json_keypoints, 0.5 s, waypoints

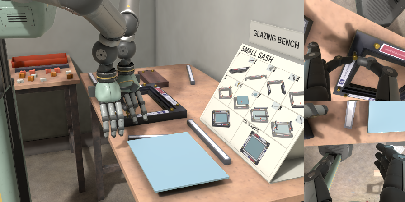R 318 -255 79, 0 0 -100, 24 -97 0, 99, tips 0 -59 145, 23 58 147, 0 58 147, -23 58 147. L 379 -92 53, 1 1 -100, -51 86 0, 8, tips 0 14 129, 23 -86 142, 0 -11 131, -23 -79 145. Base. Camera 365 -1301 548, 8 93 -35, 100 -9 -1
{"right": {"points": [318.1, -255.1, 199.1, 303.9, -196.7, 79.4, 332.1, -312.4, 78.8], "thumb": [0.0, -59.1, 145.0], "index": [23.0, 57.6, 147.1], "middle": [0.0, 57.7, 146.9], "ring": [-23.0, 57.6, 146.6]}, "left": {"points": [378.4, -93.4, 172.7, 372.0, -80.5, 52.8, 386.0, -104.2, 52.7], "thumb": [0.0, 14.5, 129.4], "index": [23.0, -86.2, 141.9], "middle": [0.0, -10.8, 130.7], "ring": [-23.0, -79.1, 144.9]}, "base": [0.0, 0.0, 0.000]}

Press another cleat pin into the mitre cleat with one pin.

{"right": {"points": [318.1, -255.1, 199.0, 303.8, -196.3, 79.3, 332.2, -312.7, 78.8], "thumb": [0.0, -59.5, 145.0], "index": [23.0, 58.0, 147.0], "middle": [0.0, 58.3, 146.8], "ring": [-23.0, 57.7, 146.5]}, "left": {"points": [379.6, -92.5, 179.2, 373.9, -83.6, 59.3, 384.1, -100.9, 59.2], "thumb": [0.0, 10.0, 129.4], "index": [23.0, -102.9, 129.4], "middle": [0.0, -7.1, 130.7], "ring": [-23.0, -103.0, 129.5]}, "base": [-0.1, -0.1, 0.000]}
